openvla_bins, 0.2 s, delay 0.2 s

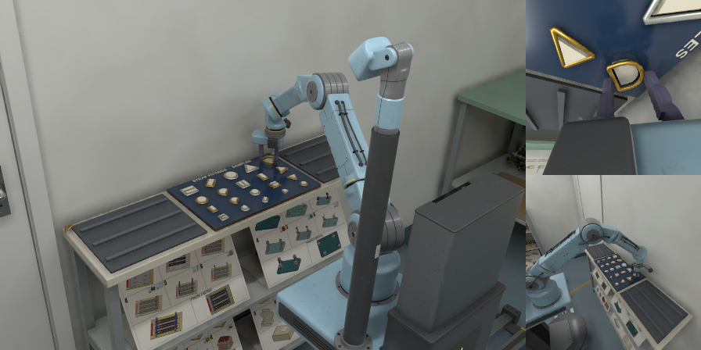R 39 -62 2021, -2 82 57, -97 -15 19, 39. Base. Camera 1847, 3 -86 -51

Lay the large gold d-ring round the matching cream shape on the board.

128 130 129 128 128 128 105 128 128 128
